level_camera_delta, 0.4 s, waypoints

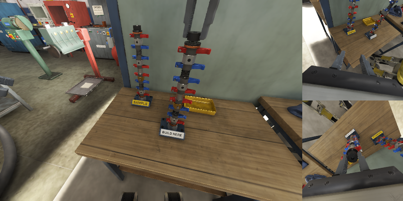R 105 38 287, 0 100 0, -81 0 59, 30. L -372 141 213, 63 65 44, 57 0 -82, 46. Base. Head 0 42. Camera 445, 0 66 75, 100 0 0

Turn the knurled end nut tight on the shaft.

R500500500500599500470 L500500500 B500500500 E500499
